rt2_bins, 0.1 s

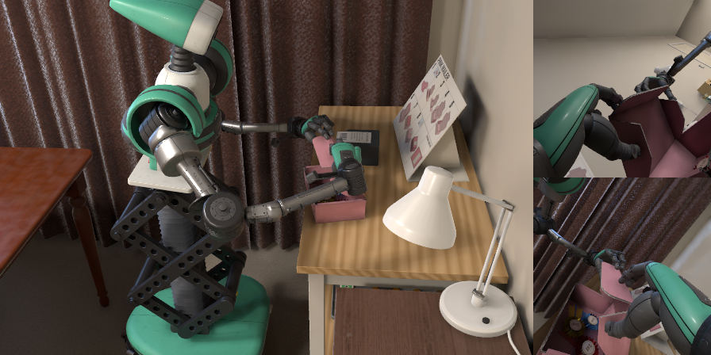R 477 -76 964, -13 63 -76, -11 76 64, 70, tips 16 5 124, 23 89 125, 6 91 125, -10 40 66, -22 39 59. L 448 75 955, 65 -71 -27, -1 35 -94, 69, tips 16 -3 125, 24 -85 126, 6 -88 126, -10 -40 66, -21 -39 60. Base. Camera 518 -1490 1798, -14 84 -52, 99 13 -5

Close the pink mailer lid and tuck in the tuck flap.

0 126 128 126 129 130 131 108 128 128 128 128 128 128 128 128 128 128 128 128 128 128 128 127 127 127 131 131 122 113 128 128 128 128 128 128 128 128 128 128 128 128 128 128 128 128 128 128
